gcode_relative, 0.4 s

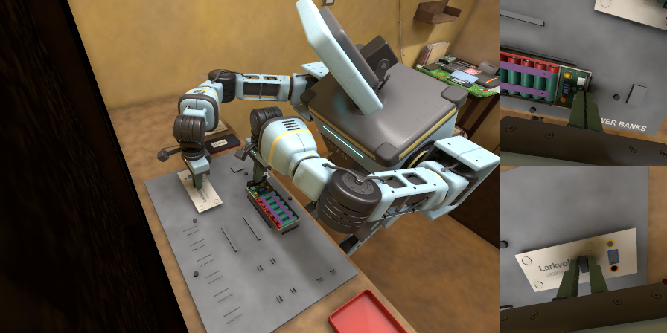R 579 -174 854, -1 0 -100, 2 -100 0, 17. L 410 -90 879, 5 0 -100, 2 -100 0, 1. Base. Camera 754 408 1483, -39 -62 -68, -87 49 5

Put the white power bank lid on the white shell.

T1 G91 G1 X-0.1 Y0.3 Z-0.2 A0.0 B0.0 C0.0 S0.0
T2 G91 G1 X1.6 Y-1.6 Z-2.7 A-0.3 B2.9 C0.0 S0.2
